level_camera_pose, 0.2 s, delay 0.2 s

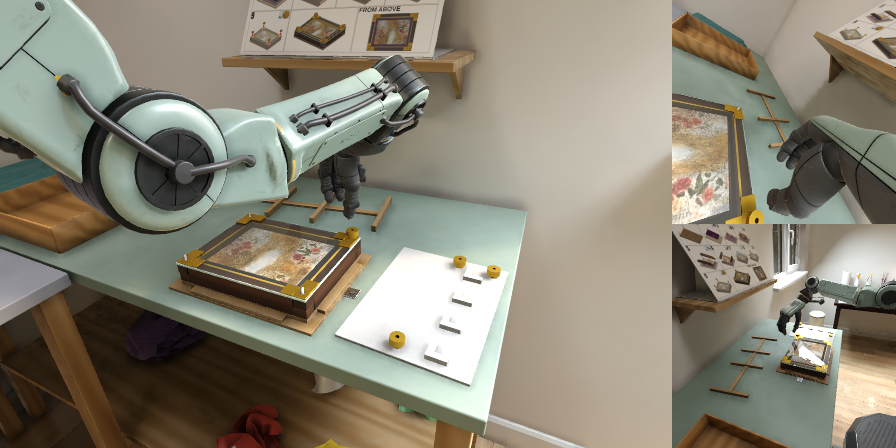R 0 310 687, -4 99 11, -39 -12 91, 42, tips 19 26 149, 30 88 150, 8 87 150, -13 48 80. Base. Camera 411, -2 46 89, 100 3 0
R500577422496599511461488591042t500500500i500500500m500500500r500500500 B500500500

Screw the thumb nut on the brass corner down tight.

R504576411499600502460498592029t501509499i500492500m500493499
